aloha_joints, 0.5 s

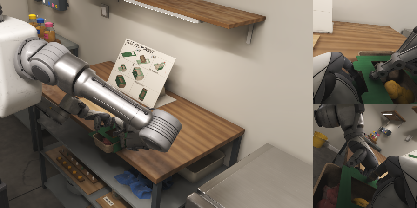R joints 21 69 -72 112 -22 4 66, 440 -193 46, 16 31 -94, 43 84 35, 73, tips 9 -11 133, 17 110 134, 7 47 80, -11 44 71. L joints 33 26 -85 99 -12 -37 119, 463 -133 12, -13 -67 -73, -98 17 1, 28, tips 15 -20 122, 17 -81 123, 7 -47 80, -11 -44 71. Torso joints 865. Base. Camera -560 -1036 903, 74 48 -47, 57 -82 6
[0.582, 0.448, -1.477, 1.730, -0.206, -0.654, 2.082, 0.27, 0.015, -0.020, 0.122, 0.017, -0.081, 0.123, 0.007, -0.047, 0.080, -0.011, -0.044, 0.071, 0.361, 1.197, -1.256, 1.947, -0.392, 0.071, 1.148, 0.71, 0.009, -0.011, 0.133, 0.017, 0.110, 0.134, 0.007, 0.047, 0.080, -0.011, 0.044, 0.071, 0.865, 0.000, 0.000, 0.000]

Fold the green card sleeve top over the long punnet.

[0.583, 0.447, -1.477, 1.730, -0.206, -0.655, 2.082, 0.27, 0.014, -0.020, 0.122, 0.016, -0.081, 0.124, 0.007, -0.047, 0.080, -0.011, -0.044, 0.071, 0.424, 1.206, -1.326, 1.953, -0.394, 0.043, 1.171, 0.55, 0.009, -0.008, 0.134, 0.017, 0.104, 0.136, 0.007, 0.047, 0.080, -0.011, 0.044, 0.072, 0.865, 0.000, 0.000, 0.000]
